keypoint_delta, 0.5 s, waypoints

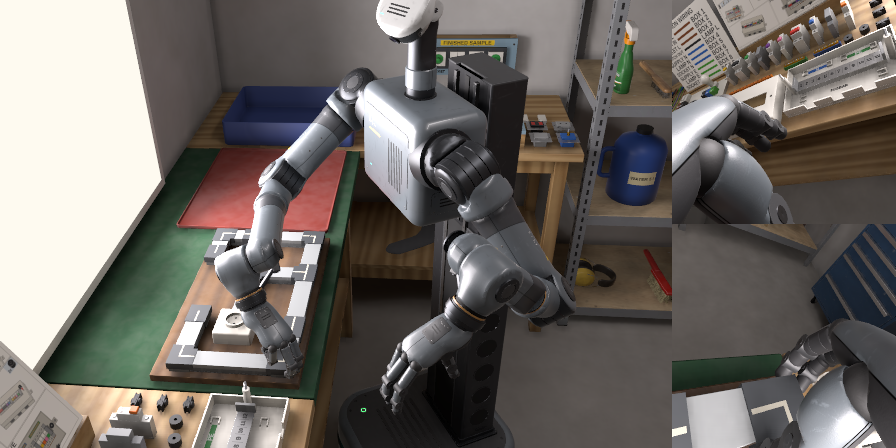R -149 993 1031, 1 100 4, 63 2 -77, 55, tips 17 12 124, 27 84 125, 6 83 124, -14 43 56. L 110 815 786, 0 100 0, 93 0 36, 96, tips 17 13 122, 29 -106 123, 6 -107 125, -18 -107 121. Base. Camera 1839, -2 54 84, 100 4 0

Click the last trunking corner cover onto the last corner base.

R500480499490499515510501489t500489500i501510500m500511500r500499503 L501500499498501501499501500 B500500500
